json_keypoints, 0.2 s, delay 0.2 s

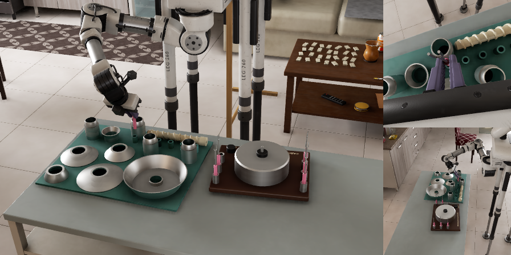R 521 -137 126, -57 6 -82, 10 100 1, 9. Base. Camera 1915 576 1024, -80 -29 -53, -32 95 -4
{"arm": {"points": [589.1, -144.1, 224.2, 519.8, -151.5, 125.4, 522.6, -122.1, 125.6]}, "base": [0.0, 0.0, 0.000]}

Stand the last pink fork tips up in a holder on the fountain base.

{"arm": {"points": [598.1, -90.5, 265.5, 530.5, -72.5, 167.4, 538.3, -54.1, 167.5]}, "base": [-0.2, 0.1, 0.000]}
